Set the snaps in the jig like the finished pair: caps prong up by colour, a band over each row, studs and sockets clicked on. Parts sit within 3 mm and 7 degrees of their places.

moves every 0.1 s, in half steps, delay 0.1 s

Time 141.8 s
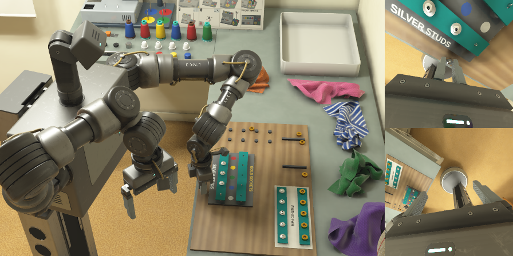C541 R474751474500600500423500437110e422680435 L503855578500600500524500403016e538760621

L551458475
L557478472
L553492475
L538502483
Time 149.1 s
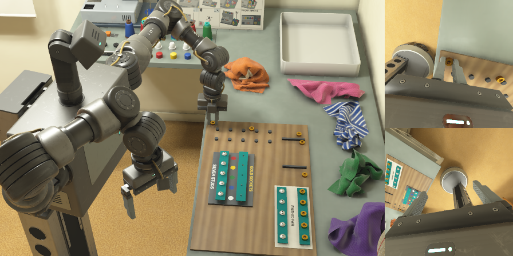C541 R473751474500600500423500437110e422680435 L514860669500600500599500489018e473758701

hold
L500482500
L500462498
L506440484
L515432466
L530442439
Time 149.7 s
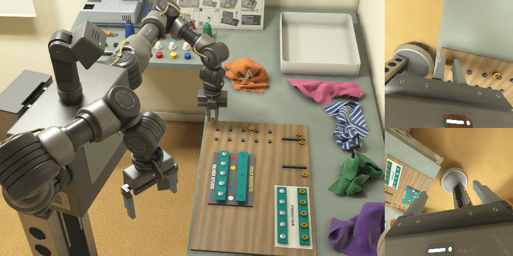C541 R473751474500600500423500437110e422680435 L514853668500600500599500489018e471758701

L542462417
L551482401
L551494399
L551498397
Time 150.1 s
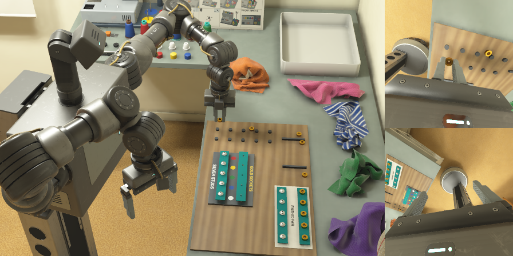C541 R473751474500600500423500437110e422679435 L522845654500600500599500489018e485756696

L549500399
L549500397
L549502399
L545502411
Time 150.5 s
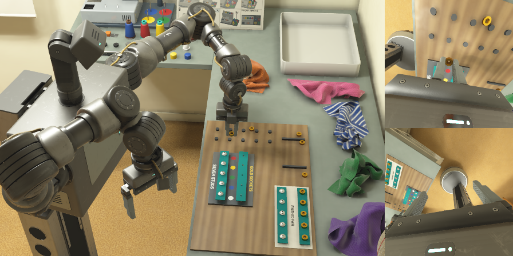C541 R473751474500600500423500437110e422679435 L532845633500600500599500489018e506754683

L536506427e558492436
L525508451e539496453
L515508470
L504506488
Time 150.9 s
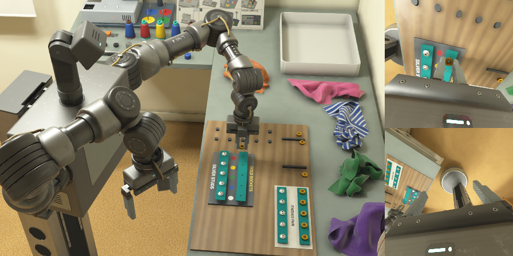C541 R474751474500600500423500437110e422680435 L539846618500600500599500489018e518753669

hold
hold
L500500500
hold
L500508502
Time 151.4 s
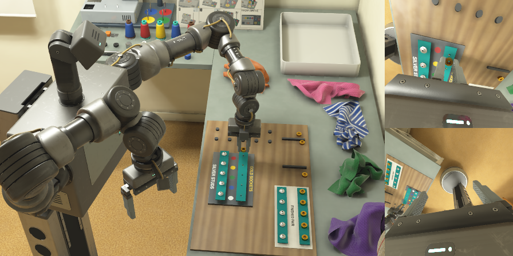C541 R473751474500600500423500437110e422680435 L540847617500600500599500489018e519754668

L502524506
L502532508
L500526504
L498516500
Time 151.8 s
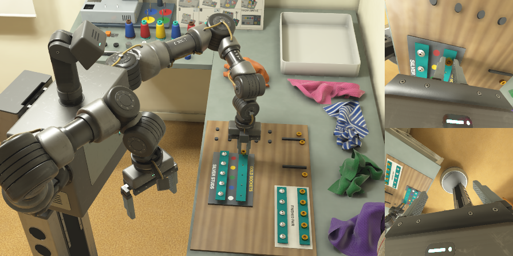C541 R473751474500600500423500437110e422680435 L540851618500600500599500489018e519756668

L500510498
L500508500
L500506500
L500504500
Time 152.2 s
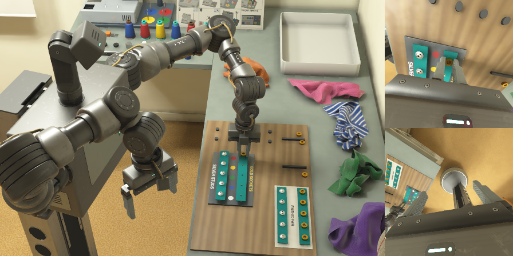C541 R473751474500600500423500437110e422680435 L540853618500600500599500489018e520757668

L500502500
hold
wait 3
L498500502
hold
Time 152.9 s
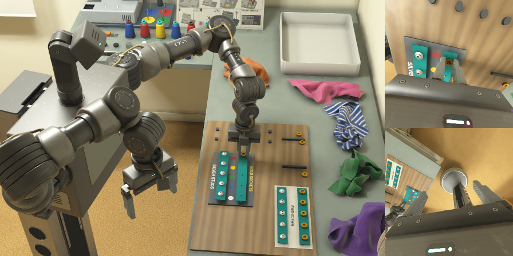C541 R473751474500600500423500437110e422680435 L540854618500600500599500489018e520758668

hold
hold
L500500500500498500510
L500500500500498500509
L500500500500500500500
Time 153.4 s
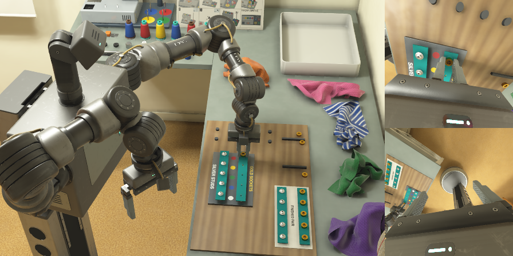C541 R473751474500600500423500437110e422680435 L540854618500600500599500489018e519758668

hold
hold
hold
L500494500
L500482500
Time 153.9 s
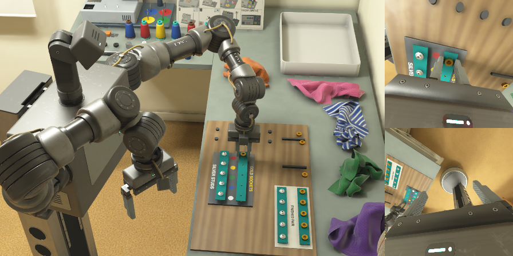C541 R473751474500600500423500437110e422680435 L540854618500600500599500489027e519758668

L504472512500492500504
L509472532500478500500
L514480554500464500500
L520488569500460500500
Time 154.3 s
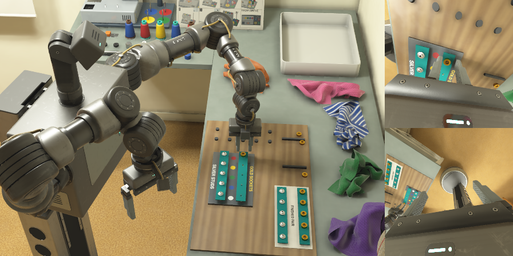C541 R473751474500600500423500437110e422680435 L541849622500600500600500498031e518756670

L522494575500460500500
L522498575500460500500
L520500575500460500500e469494533
L522500575500460500500
